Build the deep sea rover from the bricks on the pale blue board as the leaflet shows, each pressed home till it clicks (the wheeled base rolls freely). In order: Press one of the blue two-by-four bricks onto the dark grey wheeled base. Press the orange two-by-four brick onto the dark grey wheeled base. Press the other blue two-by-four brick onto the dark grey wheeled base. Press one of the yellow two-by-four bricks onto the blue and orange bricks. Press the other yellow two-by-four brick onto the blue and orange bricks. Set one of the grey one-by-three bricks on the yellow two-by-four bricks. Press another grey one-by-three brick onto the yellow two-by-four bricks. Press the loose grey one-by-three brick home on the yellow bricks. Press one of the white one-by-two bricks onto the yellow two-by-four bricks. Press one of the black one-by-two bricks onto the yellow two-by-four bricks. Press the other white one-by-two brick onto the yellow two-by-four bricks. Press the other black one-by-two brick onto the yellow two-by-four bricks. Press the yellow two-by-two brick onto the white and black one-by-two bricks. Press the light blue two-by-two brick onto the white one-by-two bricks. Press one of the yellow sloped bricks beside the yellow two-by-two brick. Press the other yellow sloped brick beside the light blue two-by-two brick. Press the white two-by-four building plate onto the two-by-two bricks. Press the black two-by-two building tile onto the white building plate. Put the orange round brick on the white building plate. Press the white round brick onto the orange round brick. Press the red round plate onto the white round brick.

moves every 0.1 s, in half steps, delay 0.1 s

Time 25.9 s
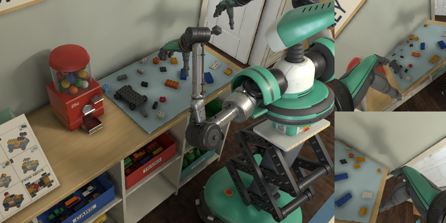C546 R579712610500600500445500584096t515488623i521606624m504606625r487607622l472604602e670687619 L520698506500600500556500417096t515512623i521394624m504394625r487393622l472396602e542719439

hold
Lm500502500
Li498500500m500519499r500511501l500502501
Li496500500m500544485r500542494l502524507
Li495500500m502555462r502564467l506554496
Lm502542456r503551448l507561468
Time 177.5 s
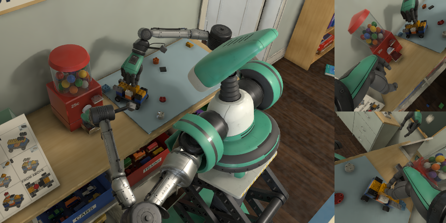C546 R477752538496600498453497412000t516534626i517551623m507544574r490540566l479539560e568714574 L452737455499600500545500411029t515483624i515423625m506456574r490459566l478461560e492721363

Rt498506498i499508503
Rt497507498i498510504
Ri498511504
Rt498508498i499505502
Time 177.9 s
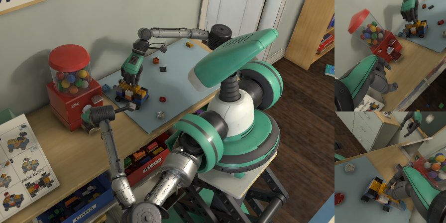C546 R477752538496600498453497412000t516534625i517551624m507544574r490540566l479539560e568713574 L452737455499600500545500411029t515483624i515423625m506456574r490459566l478461560e492721363

R502548509t499512496i500499499m500500497r500501497l500500498
R501536510t499509497i500501500r501500497
R501522510t499508498i500502501m500500497l501500497
R500508508t499511497i500497500m500500497r500500497
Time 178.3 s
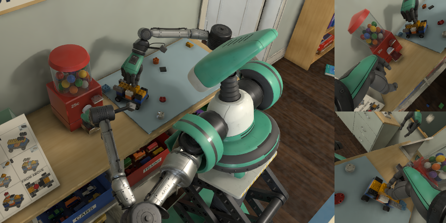C546 R477752538497600498453497412000t516535625i517552623m507544571r490540564l479539558e568713574 L452737455500600500545500411029t515483624i515423625m506456574r490459566l478461560e492721363

R501496507t500515495i501493497m500500497l501501498
R498480504t500513495i501493497m500500497r500500497l500500498
R488468505503502503500t500507498i500497499r500500498l500500498
R464480517505508506500t500498500i500504501m499500500r500500499l501500500
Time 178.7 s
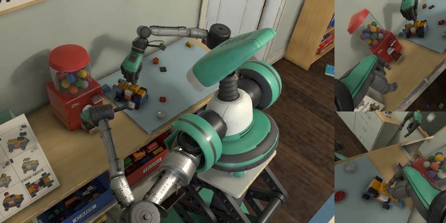C546 R477750539498600499453498412000t515541623i517552624m507544568r490540561l479540555e568713574 L451737456500600500545500411029t515483624i515423625m506456574r490459566l478461560e492721363

R436504531508514509500t500485501i499516501m500500502r500500503l500500502e464490478
R412520543509518510500t500477501i499524501m500500502r500500504l500498503e449496468
R399522549511522515500t500479501m500500502e441502462
R399528549512522516500t500487500i499512500m500500502r500500502l500500502
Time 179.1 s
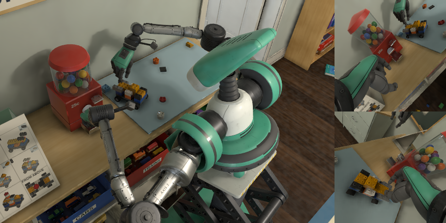C546 R463750546492600505444500417017t515525624i516570625m506544569r490540563l479539557e561710570 L451737456500600500545500411029t515483624i515423625m506456574r490459566l478461560e492721363

R404532546512520516500m500500505r500500502l500500501
R425548536509516513500m500500504l500501501
R449560524507512510500l500500501
R474558513
